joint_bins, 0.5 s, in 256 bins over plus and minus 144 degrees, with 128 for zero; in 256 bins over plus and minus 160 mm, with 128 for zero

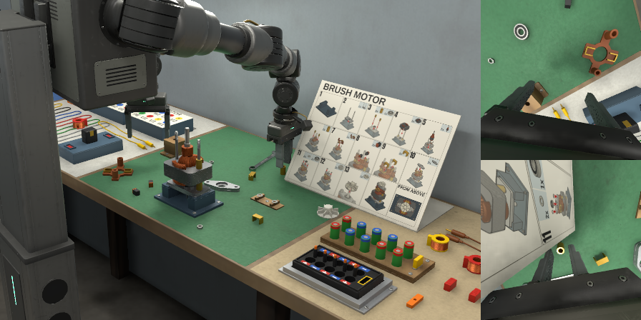R joints 73 -9 -111 31 -67 6 29, 604 -64 921, -1 -1 -100, -96 -27 1, 30. L joints 85 32 -127 128 -59 -27 -127, 339 238 972, 0 0 -100, -79 61 0, 98. Torso joints 931. Base. Camera -572 -1360 1678, 57 72 -40, 79 -61 1

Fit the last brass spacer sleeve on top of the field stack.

127 126 124 125 130 131 128 69 128 128 128 128 128 128 128 227 126 128 128 128
